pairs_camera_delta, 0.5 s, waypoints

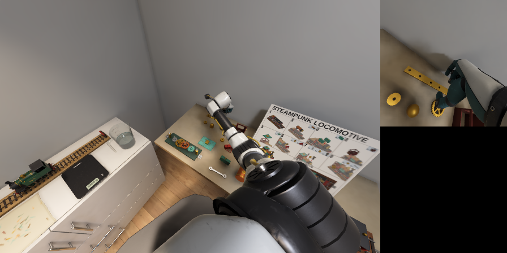R 218 -81 888, 1 67 74, 55 -63 56, 32, tips 16 13 112, 16 77 109, 7 43 74, -10 40 66, -21 39 59. Base. Head -34 48. Camera 676, 0 -67 -75

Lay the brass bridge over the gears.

position x=+8 y=+9 z=+13 rotation rx=+0.1 ry=-0.8 rz=-0.4 grip=-18 thumb thumb_x=+0 thumb_y=+11 thumb_z=-6 index index_x=+1 index_y=-11 index_z=-3 middle middle_x=+0 middle_y=+0 middle_z=+0 ring ring_x=+0 ring_y=+0 ring_z=-1 little little_x=+0 little_y=+0 little_z=+0 | base forward=+0 left=+0 turn_left=+0.0
